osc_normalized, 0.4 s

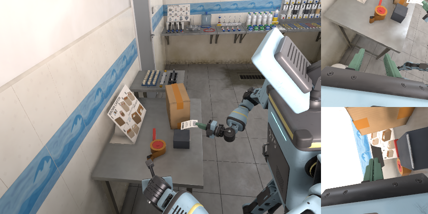R 405 -396 179, 91 -42 0, 0 -1 -100, 0. L 582 136 299, 15 -68 -72, -97 -23 1, 51. Base. Camera 446 669 1044, 15 -82 -56, -99 -13 -7

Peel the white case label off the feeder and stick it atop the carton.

[0.045, 0.002, 0.191, 0.000, 0.000, 0.000, 1.00, 0.000, 0.000, 0.000, 0.000, 0.000, 0.000, 0.08, 0.000, 0.000, 0.000]
